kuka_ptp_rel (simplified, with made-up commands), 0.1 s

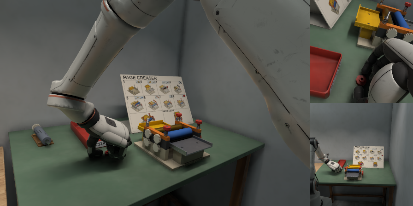R joints -23 36 96 -69 70 132, 692 91 -2, 34 0 -94, 0 -100 0, 20, tips 24 38 154, 24 96 156, 8 62 105, -14 57 94, -31 55 84. Torso joints 429. Base. Camera 56 250 335, 87 -45 -20, -44 -89 8

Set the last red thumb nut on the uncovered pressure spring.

GRIP(11.5)
